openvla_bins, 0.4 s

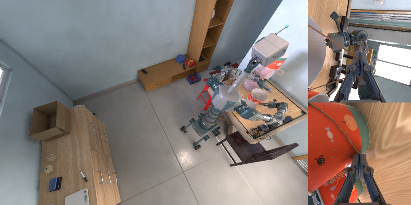R 1358 20 1627, -52 -9 85, 51 76 40, 0. L 1339 -127 1460, 70 71 -5, 20 -27 -94, 0. Base. Camera 2314, -6 -51 -86

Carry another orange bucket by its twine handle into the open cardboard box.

128 128 128 128 128 128 1 122 124 132 133 122 131 0 128 128 128
